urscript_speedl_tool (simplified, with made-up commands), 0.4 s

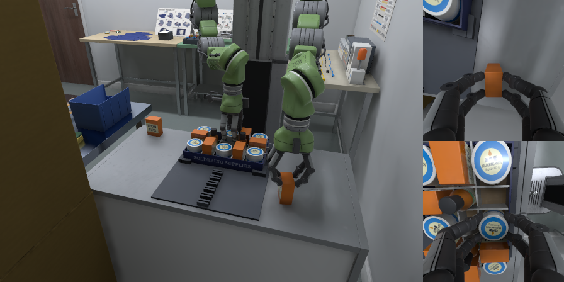R 67 465 863, 0 100 -1, 29 1 96, 34, tips 19 -25 146, 18 25 146, -18 24 146, -18 -24 146. L 198 455 602, 0 100 0, 99 0 -11, 29, tips 19 23 147, 18 -23 147, -18 -22 147, -18 23 147. Base. Camera 522, 0 50 87, 100 1 0

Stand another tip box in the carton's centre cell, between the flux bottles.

right: speedl(in_tool([0.000, 0.000, 0.001, 0.00, 0.00, 0.00]), a=5)
right: rq_move(216)
right: set_thumb([0.000, -0.021, 0.005])
right: set_index([0.000, 0.033, 0.012])
right: set_middle([0.000, 0.031, 0.012])
right: set_ring([0.000, -0.033, 0.012])
left: speedl(in_tool([0.001, 0.000, -0.010, 0.00, 0.00, 0.00]), a=5)
left: rq_move(232)
left: set_thumb([0.000, -0.026, -0.012])
left: set_index([0.000, 0.035, -0.015])
left: set_middle([0.000, 0.035, -0.013])
left: set_ring([0.000, -0.037, -0.015])
set_base([0.000, 0.000, 0.000])
